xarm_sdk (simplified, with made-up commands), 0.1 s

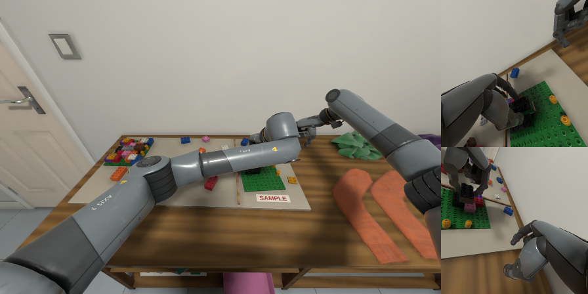R 722 -322 101, 0 1 -100, 63 78 0, 27, tips 17 17 123, 26 76 125, 6 44 75, -13 40 66. L 619 -130 95, 0 0 -100, -95 -30 0, 14, tips 17 -26 123, 26 -69 124, 6 -45 64, -14 -42 56. Base. Head 3 38. Camera 137 4 505, 79 4 -61, 5 -100 0
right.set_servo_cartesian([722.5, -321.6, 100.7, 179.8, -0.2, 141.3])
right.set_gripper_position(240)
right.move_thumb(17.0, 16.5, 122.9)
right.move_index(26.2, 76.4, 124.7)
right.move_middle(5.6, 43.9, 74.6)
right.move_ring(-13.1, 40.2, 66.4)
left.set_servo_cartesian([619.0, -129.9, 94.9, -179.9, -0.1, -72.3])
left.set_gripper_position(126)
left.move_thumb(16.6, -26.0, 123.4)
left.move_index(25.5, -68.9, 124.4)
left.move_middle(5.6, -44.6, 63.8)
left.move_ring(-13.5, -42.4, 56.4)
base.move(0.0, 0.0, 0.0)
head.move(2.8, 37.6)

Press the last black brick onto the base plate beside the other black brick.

right.set_servo_cartesian([722.6, -321.5, 100.6, 179.8, -0.1, 141.3])
right.set_gripper_position(241)
right.move_thumb(16.6, 16.8, 122.9)
right.move_index(26.3, 75.9, 124.7)
right.move_middle(5.6, 43.3, 74.1)
right.move_ring(-13.2, 40.3, 66.3)
left.set_servo_cartesian([608.4, -160.7, 86.6, -179.9, -0.1, -71.1])
left.set_gripper_position(0)
left.move_thumb(17.7, -32.7, 122.2)
left.move_index(24.6, -63.0, 123.0)
left.move_middle(5.6, -44.2, 64.0)
left.move_ring(-13.4, -42.4, 56.3)
